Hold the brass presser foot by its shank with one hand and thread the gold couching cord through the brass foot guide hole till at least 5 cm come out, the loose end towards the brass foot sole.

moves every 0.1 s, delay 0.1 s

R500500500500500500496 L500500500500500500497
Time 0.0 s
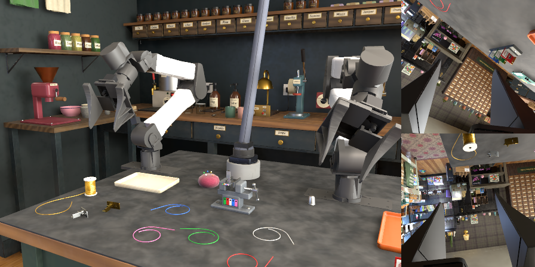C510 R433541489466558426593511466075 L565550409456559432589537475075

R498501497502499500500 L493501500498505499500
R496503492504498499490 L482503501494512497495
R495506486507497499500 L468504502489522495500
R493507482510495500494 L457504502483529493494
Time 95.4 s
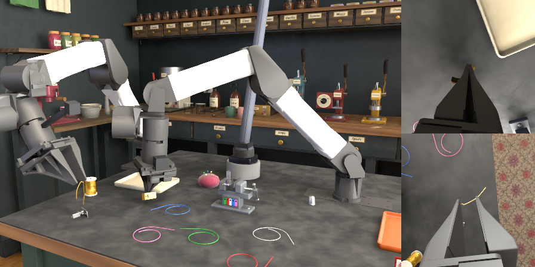C510 R442559421543587478463495407023 L468576461492599513591501542001

L500505502
L499510501
L499512501
L498511501
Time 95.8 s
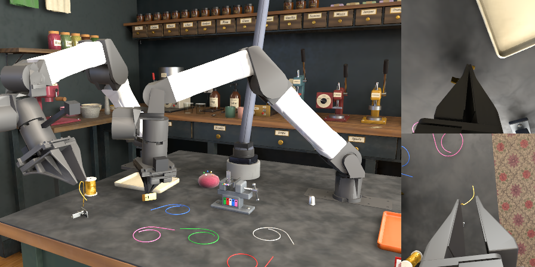C510 R442559421543587478463495407023 L468578461493599513591500542001

hold
L497507501500501501518
hold
hold
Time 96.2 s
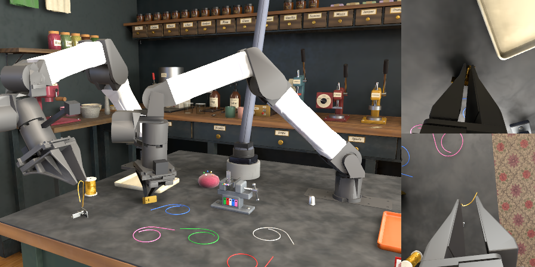C510 R442559421543587478463495407023 L468579461494599514591500542017

L498503499
L499501499
L499495499
L500487499500500501504
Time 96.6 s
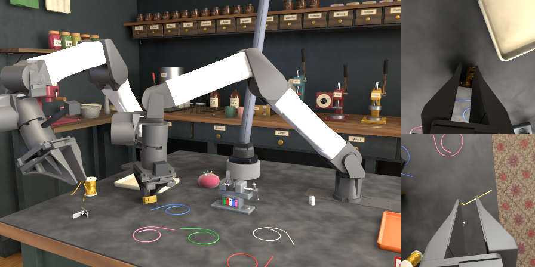C510 R442559421543587478463495407023 L468579461493599514591500542019

L501478500
R501499499 L502472500499501501500
R504498502500501501500 L501475498495501502500
R507497506500500504500 L499483496491500504500
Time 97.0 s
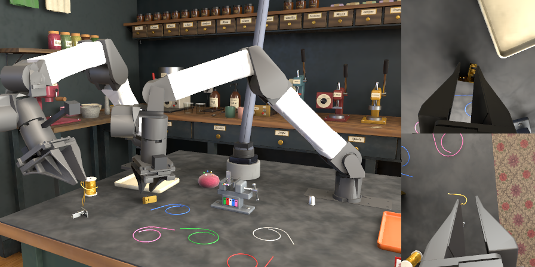C510 R442559421543587478463495407023 L467574461491599514591502542023

R510495509501500507500 L499489494485500507500
R511494509501500510500 L496491492480500510503
R511495510501500512500 L492489489476499514500
R510496510501500513500 L487488487474498517500
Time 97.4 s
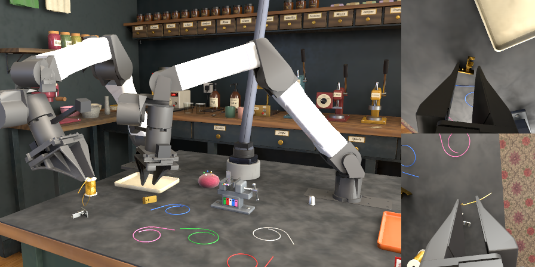C510 R446557424540589479465494407023 L469571462487599503591510539026

R509496510502500514500 L485487485473498518500
R509497509502501514500 L483486485472497519500
R509497510502501514500 L483485484472497520500
R509497511502501514500 L483484484472497520503
